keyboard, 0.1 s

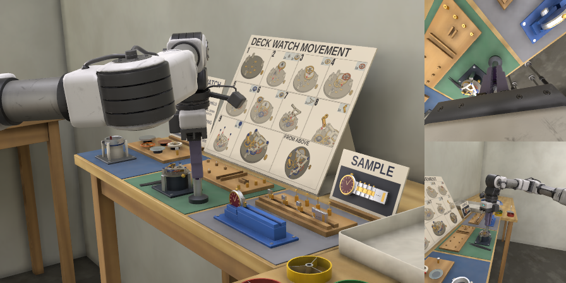R -47 378 1270, 2 100 0, 2 0 -100, 8. Base. Camera 1281, -1 25 97, 100 5 0

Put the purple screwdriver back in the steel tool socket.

> z14
